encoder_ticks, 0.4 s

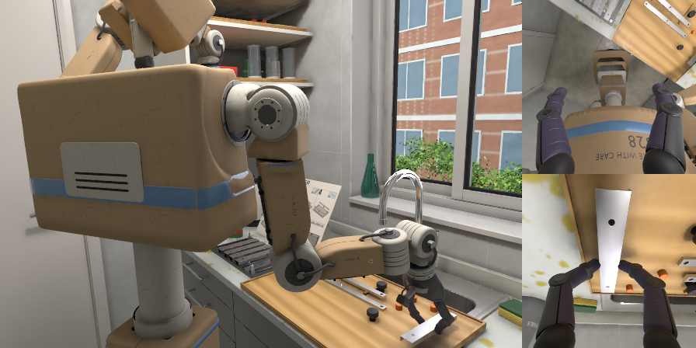R joints 4 -2 59 99 -20 -83 -96, 275 -547 54, 24 -16 -96, 54 84 0, 25, tips 0 -21 146, 0 21 146. L joints 147 -6 -103 89 -70 57 -81, 285 14 504, 0 0 -100, 0 -100 0, 126, tips 0 75 146, 0 -74 147. Torso joints 660. Base. Camera -554 -509 552, 90 41 -17, 41 -91 -4
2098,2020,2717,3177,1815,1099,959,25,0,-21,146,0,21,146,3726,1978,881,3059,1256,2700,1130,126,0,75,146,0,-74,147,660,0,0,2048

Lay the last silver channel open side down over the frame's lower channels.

1913,2086,2350,3327,2007,1050,1354,9,0,-2,138,0,-8,134,3726,1976,880,3057,1256,2700,1130,126,0,75,146,0,-74,147,660,0,0,2048
